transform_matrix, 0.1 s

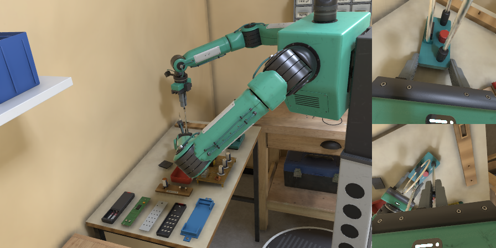R 714 5 195, 1 0 -100, 8 -100 0, 7. L 653 92 21, 55 -62 -56, -75 -66 -1, 58. Base. Camera -338 1208 887, 59 -67 -45, -78 -61 -11
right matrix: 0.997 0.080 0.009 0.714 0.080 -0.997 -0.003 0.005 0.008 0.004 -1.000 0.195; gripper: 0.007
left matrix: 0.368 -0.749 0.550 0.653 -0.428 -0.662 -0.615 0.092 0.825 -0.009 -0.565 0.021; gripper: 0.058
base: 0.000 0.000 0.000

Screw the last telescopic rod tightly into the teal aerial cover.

right matrix: 0.907 -0.422 0.005 0.714 -0.422 -0.907 -0.007 0.006 0.007 0.005 -1.000 0.193; gripper: 0.000
left matrix: 0.379 -0.744 0.549 0.654 -0.427 -0.668 -0.610 0.092 0.821 -0.003 -0.571 0.020; gripper: 0.052
